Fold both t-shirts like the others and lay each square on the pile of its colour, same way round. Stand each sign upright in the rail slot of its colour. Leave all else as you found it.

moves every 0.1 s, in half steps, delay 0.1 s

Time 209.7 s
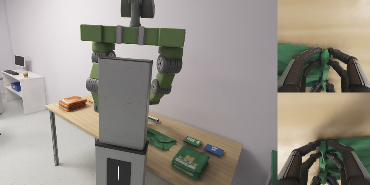C517 R510680595506599491574490434010t519485647i518511647m482511647r482489647e530595531 L488680571510599496426510567017t519518646i518486646m482485646r482516646e448606505

Rt500506500i500494500m500493500r500508499 Lt500495500i500504500m500505500r500495500
Rt500506499i500494499m500493499r500503498 Lt500495500i500504500m500505500r500495500
Rt500507499i500493499m500497498r500503498 Lt500496500i500504500m500505500r500494499
Rt500505499i500497499m500498498 Lt500496500i500504500m500506499r500493499
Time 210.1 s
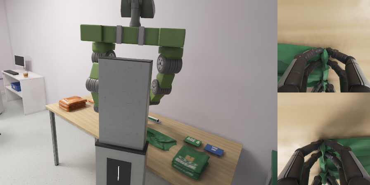C517 R511679595506599491574490434003t519490648i518508648m482509648r482489649e530595531 L489680570510599496427511567007t519513646i518490646m482489647r482513647e448606505

Rt500512495i500484493m500483492r500520492 Lt500496500i500504500m500501499r500493499
Rt500521488i500471483m500469483r500532482 Lt500496500i500504500r500493499
Rt500528483i500462474m500460474r500541474 Lt500495500i500505500r500497498
Rm500461474r500540473 Lt500495500m500501500r500498499
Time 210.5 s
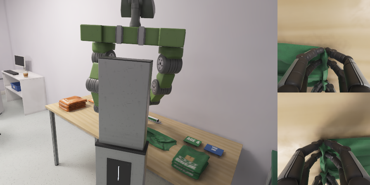C517 R511680595506599491574490434001t519491648i518508647m482508647r482490648e530595531 L489680570511599496427511567001t519509647i518493647m482489647r482510648e448606505

R504504495 L501502496t500494500i500504500m500501500
R504496495r500540474 L502494494500500500500t500495499i500502499
R504486493499500502500 L502486494502500501500t500488494i500517491m500515493r500483492
R506474493 L504474495504500501500t500479488i500531482m500529485r500470484
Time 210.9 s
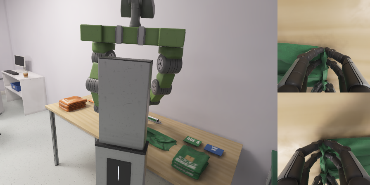C517 R511679595506599491574489434000t519491647i518508647m482508647r482490648e530595530 L489679570510599495426511567000t519508648i518492648m482488647r482511648e448606505

R506466493501500502500 L507468492t500472482i500540472m500537476r500462475
R507464492501500504500 L509464490504500501500
R510464488501500504500 L508464486r500464476
R512462489501502504500 L510460488504500501500t500475484i500536474m500536477
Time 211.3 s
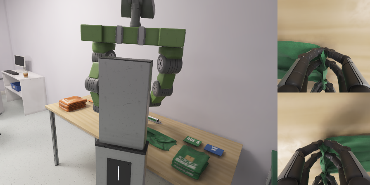C517 R512673594503600491575492434000t519491647i518507647m482508647r482491648e532597527 L490674569510600498426509567000t519505646i518496647m482490646r482507646e446605503

R514462487 L512462487503500503500
R517462486501500502500 L517464484503500503500
R518464482501500504500 L518464482503500503500i500537474
R520466481501500504500 L518464480503500503500
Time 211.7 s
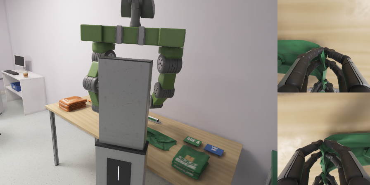C517 R515665592501600493574495433000t519491647i518507647m482508647r482491648e535598522 L492665566508600500426506567000t519505646i518495647m482490646r482507646e445604501

R523468480501500504500 L521466479503500503500
R523470480501500502500 L521470477504500501500
R522474482501500502500 L521474479504498501500
R518478482501500502500 L518478482
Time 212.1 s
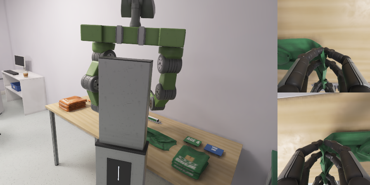C517 R519658588497600494574498433000t519491647i518507647m482508647r482490648e538599516 L496658562506600504426502567000t519505646i518495647m482490646r482507646e444603501

R515482484501500502500 L515482484501500502500
R509488490 L509490490
L504496495
hold
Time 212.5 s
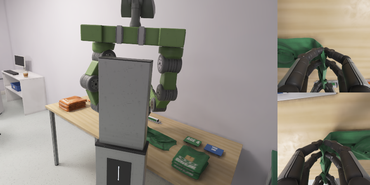C517 R522655585496600495574500433000t519491647i518507647m482508647r482490648e540600512 L499655559505600505426500567000t519505646i518495647m482490646r482507647e443602501

hold
hold
B500499500
B497494500
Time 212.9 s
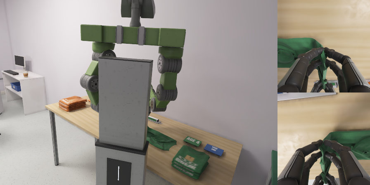C517 R522655585496600495574500433000t519491647i518507647m482508647r482490648e540600513 L499655559505600505426500567000t519505646i518495647m482490646r482507647e443602501

B491484500
B484472500
B478461500
B474453500
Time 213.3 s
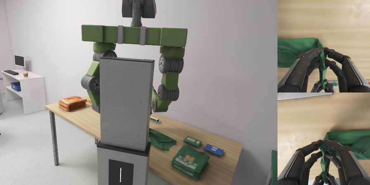C517 R526655581496600494574499433000t519491647i518507647m482508647r482490648e545600508 L503655556505600504426501567000t519505646i518495647m482490646r482508647e449602496

B470447500
B469444500
B469444500
B470447500
